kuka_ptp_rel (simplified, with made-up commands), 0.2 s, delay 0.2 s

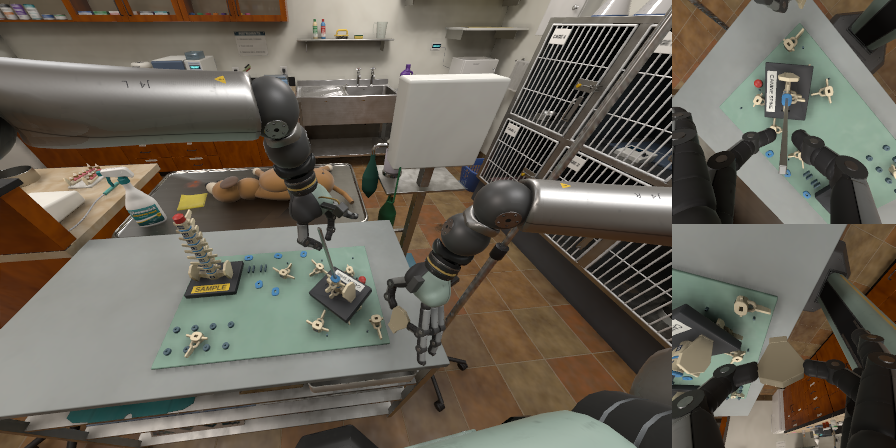R joints 118 69 -120 137 -62 22 -37, 336 -200 145, -17 40 -90, -95 -30 4, 40, tips 0 -33 130, 23 78 145, 0 25 131, -23 83 143. L joints 121 11 -107 94 -63 33 127, 505 -53 254, -4 -21 -98, -62 77 -14, 15, tips 0 17 145, 23 -98 133, 0 -16 147, -23 -102 129. Torso joints 782. Base. Camera 137 -17 635, 73 -13 -67, -18 -98 0

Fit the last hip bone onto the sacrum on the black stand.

R: GRIP(25.7)
L: GRIP(1.3)
L: SET_thumb({thumb_x 0.0, thumb_y -2.7, thumb_z 0.0})
L: SET_middle({middle_x 0.0, middle_y 2.8, middle_z 0.0})
